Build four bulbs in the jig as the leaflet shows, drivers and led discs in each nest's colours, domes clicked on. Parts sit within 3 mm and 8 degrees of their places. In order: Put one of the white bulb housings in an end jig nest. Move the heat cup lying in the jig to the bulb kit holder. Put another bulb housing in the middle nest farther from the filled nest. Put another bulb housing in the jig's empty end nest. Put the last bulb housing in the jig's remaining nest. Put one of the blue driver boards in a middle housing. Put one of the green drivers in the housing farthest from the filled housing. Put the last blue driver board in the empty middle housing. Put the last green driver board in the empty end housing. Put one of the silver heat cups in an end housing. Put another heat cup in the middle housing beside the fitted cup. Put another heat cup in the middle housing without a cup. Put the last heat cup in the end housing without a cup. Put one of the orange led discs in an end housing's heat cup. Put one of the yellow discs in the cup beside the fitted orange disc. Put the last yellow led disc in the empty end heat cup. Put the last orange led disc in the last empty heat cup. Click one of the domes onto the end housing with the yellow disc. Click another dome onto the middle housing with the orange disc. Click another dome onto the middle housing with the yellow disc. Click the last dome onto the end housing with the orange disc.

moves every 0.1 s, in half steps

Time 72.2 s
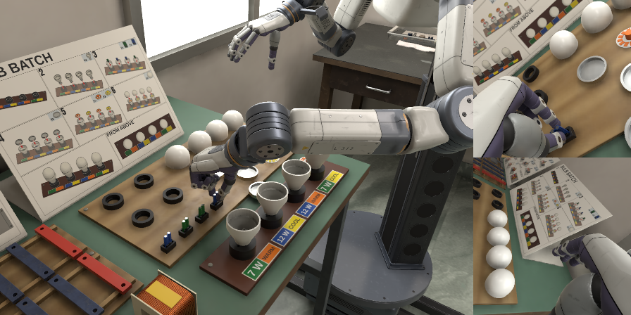C534 R510592507470594485417466456096t515488623i521606624m504606625r487607622l472604602e582599586 L489624406494600504581507442000t515463625i516444626m506456574r490460566l478461560e591577397

Lt501492496i501509496m500500497r500500498l501499498
L500494500t502488495i502512495r500500497l501500497
L500480500t501488496m500500497
L504462501t501488496m500500497r500500497l501500497
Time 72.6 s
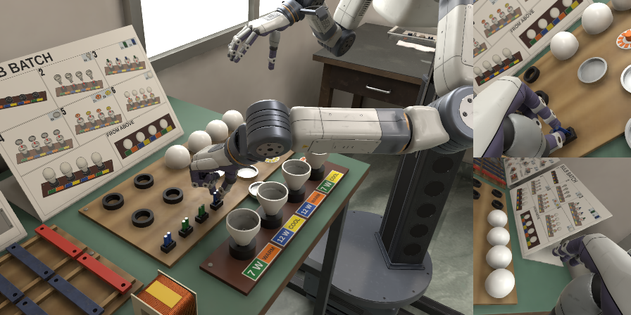C534 R510592507470594485417466456096t515488623i521606624m504606625r487607622l472604602e582599586 L489622406494600504581507442000t515463624i517445626m506456572r490460563l479461557e591577397

L513448502m500500497r500500497
L532438507m500500497l501500498
L555436513m500500497r500500497l500500498e553484476
L574438517e569484479
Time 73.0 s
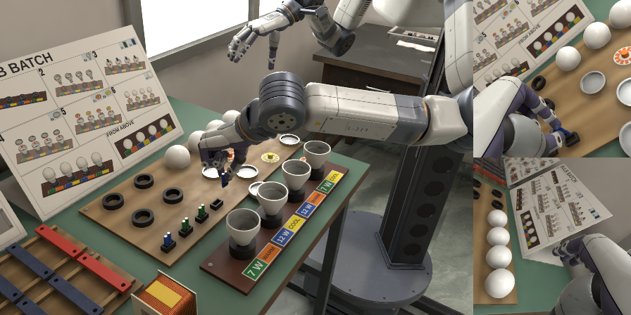C534 R510592507470594485417466456096t515488623i521606624m504606625r487607622l472604602e582599586 L494612407494600504581507442000t515462624i517445626m506456568r490460561l480461555e597573393

L587446519t502489497m500500497r500499497l500500498
L591454520
L595462522m500500497r500499498l500499498
L595474522
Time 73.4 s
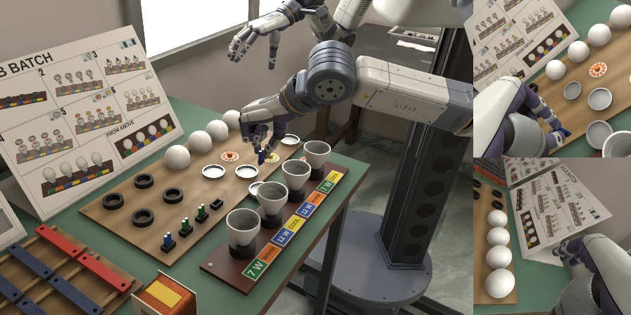C534 R510592507470594484417466456096t515488623i521606624m504606625r487607622l472604602e582599586 L514600412494600504581507442000t515462624i517445626m506456565r490459558l479461552e614570390

L593490522502498500500
L574510517m500499498r499499499l500499499
L545528510
L519530503
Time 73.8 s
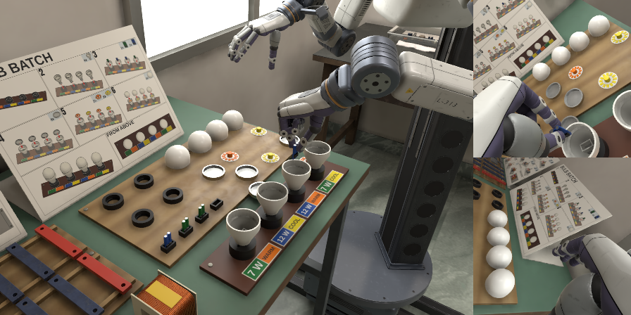C534 R511592507470594484417466456096t515488623i521606624m504606625r487607622l472604602e582599586 L529601415493600504582508443000t515462624i517445626m506455563r490459556l478459551e629572396

L504518499r500498499l500499500
L500506500500502498500
hold
hold
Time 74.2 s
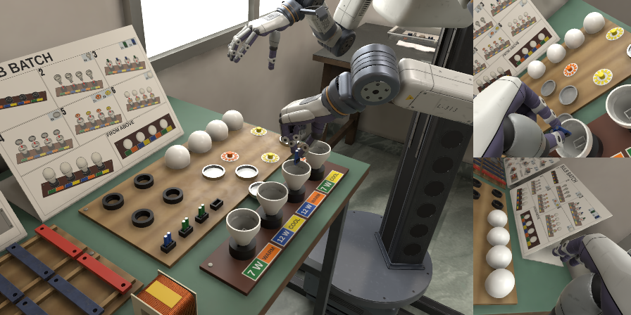C534 R510592507470594485417466456096t515488623i521606624m504606625r487607622l472604602e582599586 L529603415494600504581507442000t515462624i517445626m506455562r490457556l478458551e630572396

L502518500500492502500
L502534498501486504500t503489496
L502542500501484504500
L502536500501486504500
